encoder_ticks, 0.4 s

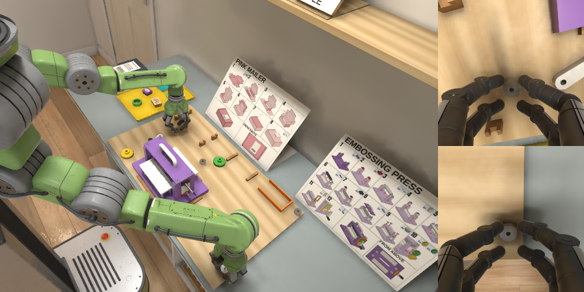R joints 45 -16 66 34 149 101 -166, 372 -485 48, 0 0 -100, 0 -100 0, 16, tips 18 -16 146, 18 16 147, -18 16 147, -18 -16 146. L joints -12 18 36 29 31 -99 28, 576 91 49, 0 0 -100, -97 26 0, 16, tips 19 16 147, 18 -16 146, -18 -16 147, -18 16 146. Torso joints 822. Base. Camera 117 -642 895, 47 48 -74, 77 -63 9
2556,1871,2801,2430,3738,3203,159,16,18,-16,146,18,16,147,-18,16,147,-18,-16,146,1911,2250,2453,2381,2397,917,2361,16,19,16,147,18,-16,146,-18,-16,147,-18,16,146,822,0,0,2048

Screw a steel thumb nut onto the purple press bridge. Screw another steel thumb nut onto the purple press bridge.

2554,1874,2793,2430,3741,3195,165,16,18,-16,146,18,16,147,-18,16,147,-18,-17,147,1913,2257,2440,2377,2391,930,2353,17,19,17,147,18,-16,146,-18,-16,146,-18,16,146,822,0,0,2048
